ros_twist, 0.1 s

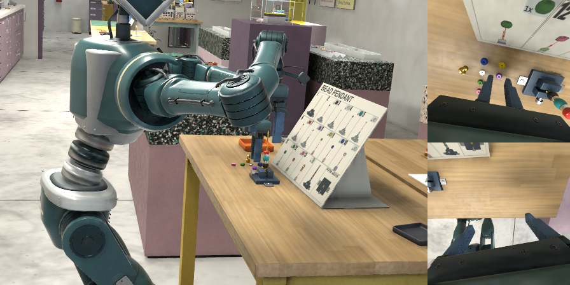R 297 -301 1054, 0 -1 -100, 0 -100 1, 110. L 472 59 891, -1 0 -100, -22 -98 0, 25. Base. Camera -439 -1637 1383, 40 89 -23, 92 -40 6

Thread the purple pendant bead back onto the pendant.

right_twist: {linear: {x: 0.000, y: 0.000, z: 0.000}, angular: {x: 0.00, y: 0.00, z: 0.00}}
right_gripper: {position: 0.110}
left_twist: {linear: {x: -0.005, y: -0.001, z: -0.010}, angular: {x: 0.00, y: 0.00, z: 0.00}}
left_gripper: {position: 0.025}
cmd_vel: {linear: {x: 0.000, y: 0.000}, angular: {z: 0.00}}
